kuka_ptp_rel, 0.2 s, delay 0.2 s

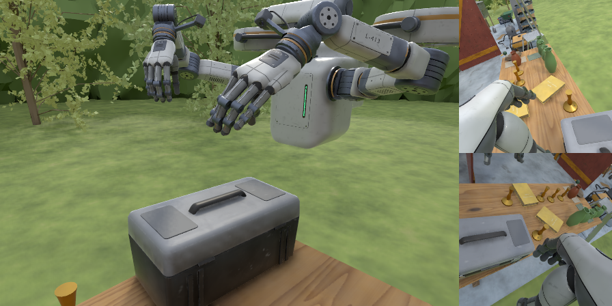R joints 100 39 -67 79 95 -90 9, 495 -125 437, -17 2 -99, 79 60 -12, 69, tips 15 7 125, 21 91 126, 4 92 125, -12 93 122, -27 93 108. L joints 103 53 -84 85 83 -62 48, 583 199 417, 14 -36 -92, -99 -12 -10, 96, tips 15 9 124, 21 -102 125, 4 -102 125, -12 -103 122, -28 -101 104. Torso joints 603. Camera 950 556 508, -68 -68 -28, -71 70 1

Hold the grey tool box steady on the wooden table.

R: PTP_REL {A1 -5.40, A2 0.43, A3 1.12, A4 -1.62, A5 6.77, A6 3.41, A7 -12.57}
R: GRIP(76.4)
L: PTP_REL {A1 -9.27, A2 4.73, A3 -0.79, A4 2.45, A5 -2.30, A6 13.52, A7 4.13}
L: GRIP(95.9)
